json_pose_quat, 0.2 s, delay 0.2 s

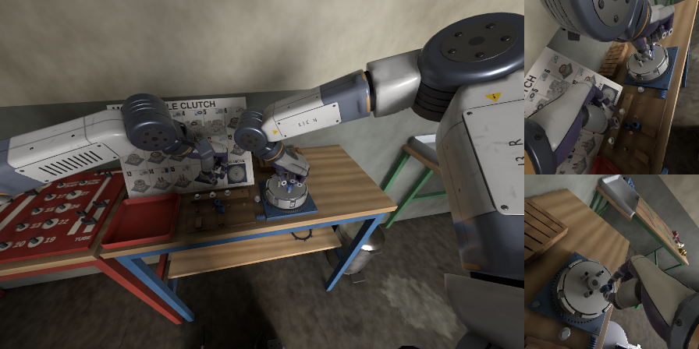R 503 -165 932, 1 -1 -100, 0 -100 1, 4, tips 15 34 124, 16 61 125, 7 45 63, -10 42 56, -22 41 51. L 516 38 978, 0 0 -100, -74 67 0, 3, tips 15 -33 125, 16 -60 125, 7 -44 74, -10 -40 66, -22 -39 60. Base. Camera 133 -15 1306, 75 -13 -65, -18 -98 0
{"right": {"position": [0.503, -0.165, 0.932], "rotation": [0.007, 1.000, -0.002, 0.004], "gripper": 0.004, "thumb": [0.015, 0.034, 0.124], "index": [0.016, 0.061, 0.125], "middle": [0.007, 0.045, 0.063], "ring": [-0.010, 0.042, 0.056], "little": [-0.022, 0.041, 0.051]}, "left": {"position": [0.516, 0.038, 0.978], "rotation": [0.002, -0.407, 0.914, -0.001], "gripper": 0.003, "thumb": [0.015, -0.033, 0.125], "index": [0.016, -0.060, 0.125], "middle": [0.007, -0.044, 0.074], "ring": [-0.010, -0.040, 0.066], "little": [-0.022, -0.039, 0.060]}, "base": [0.000, 0.000, 0.000]}

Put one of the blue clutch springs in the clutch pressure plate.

{"right": {"position": [0.504, -0.165, 0.923], "gripper": 0.000, "thumb": [0.015, 0.041, 0.122], "index": [0.017, 0.054, 0.123], "middle": [0.007, 0.045, 0.062], "ring": [-0.011, 0.042, 0.056], "little": [-0.021, 0.041, 0.051]}, "left": {"gripper": 0.004, "index": [0.016, -0.060, 0.126], "little": [-0.021, -0.039, 0.060]}}
